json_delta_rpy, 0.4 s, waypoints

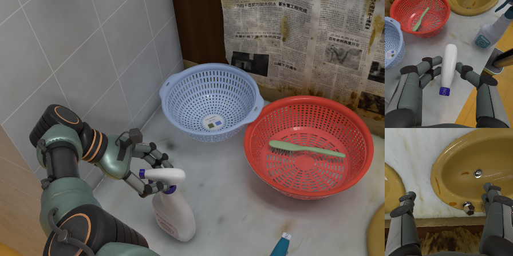R 544 -237 213, 0 0 -100, 0 100 0, 126, tips 0 -75 146, 12 74 147, -12 74 147. L 385 647 224, 36 -57 -74, -85 -52 0, 23, tips 0 20 145, 12 -20 146, -12 -19 146. Camera 18 267 982, 51 39 -77, 49 -86 -11

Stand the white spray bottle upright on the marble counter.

{"right": {"position": {"x": 0.3, "y": 0.4, "z": 0.1}, "rotation": {"roll": 0.1, "pitch": 0.0, "yaw": 0.0}}, "left": {"position": {"x": 0.8, "y": 0.1, "z": -1.1}, "rotation": {"roll": -0.1, "pitch": 0.1, "yaw": 0.0}, "grip": 0.29, "thumb": {"thumb_x": 0.0, "thumb_y": 7.4, "thumb_z": 0.0}, "index": {"index_x": 0.0, "index_y": -6.4, "index_z": 0.0}, "middle": {"middle_x": 0.0, "middle_y": -7.4, "middle_z": 0.0}}}
